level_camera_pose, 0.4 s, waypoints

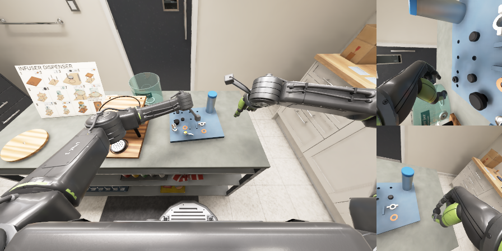R 215 392 383, -15 99 9, 55 1 83, 8, tips 16 29 124, 15 61 126, 6 45 63, -10 43 56, -22 41 51. L -66 513 551, -57 76 31, -50 -3 -86, 21, tips 15 -22 124, 15 -72 126, 6 -44 74, -10 -40 66, -22 -39 59. Base. Head 0 52. Camera 600, 0 78 62, 100 0 0
R554598346485599509555501583008t500500500i500500500m500500500r500500500l500500500 L484628388443576531450497414021t500500500i500500500m500500500r500500500l500500500 B500500500 E500500

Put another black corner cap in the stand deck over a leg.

R559597345486599509555500583000t501511497i502490497m500499501r500499500l501500500 L484632390434567534454500411022i500499500
